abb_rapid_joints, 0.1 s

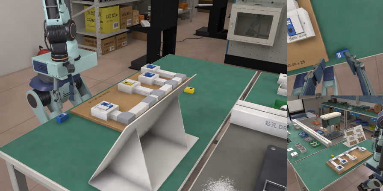R joints 65 18 22 130 -10 35 -36, 281 -251 90, 0 2 -100, -1 -100 -2, 64. Torso joints 333. Base. Camera 1078 -928 613, -46 76 -45, 85 53 2
MoveAbsJ [65.2,17.7,21.8,129.7,-10.1,34.9,-35.6], vmax, fine, tool0;
g_MoveTo 63.8;
Set_torso [332.7];
Set_base [0.0,0.0,0.0];

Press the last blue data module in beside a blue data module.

MoveAbsJ [66.4,19.8,20.8,128.1,-12.4,33.9,-39.5], vmax, fine, tool0;
Set_base [0.0,-0.1,0.0];
